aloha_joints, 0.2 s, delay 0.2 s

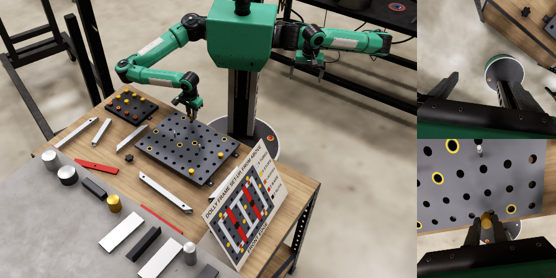R joints 71 43 -71 122 -99 102 -80, 471 -164 95, 0 0 -100, -41 -91 0, 23. L joints 126 72 -91 126 -60 109 -121, 382 334 331, 0 0 -100, 0 -100 0, 110. Torso joints 615. Base. Camera 1780 252 1411, -66 -17 -74, -22 97 -3
[2.205, 1.252, -1.596, 2.204, -1.055, 1.899, -2.104, 1.00, 1.235, 0.756, -1.242, 2.136, -1.734, 1.778, -1.398, 0.21, 0.615, 0.000, 0.000, 0.000]

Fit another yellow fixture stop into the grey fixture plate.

[2.205, 1.253, -1.596, 2.205, -1.055, 1.898, -2.104, 1.00, 1.334, 0.506, -1.352, 1.941, -1.743, 1.736, -1.324, 0.00, 0.616, 0.000, 0.000, 0.000]
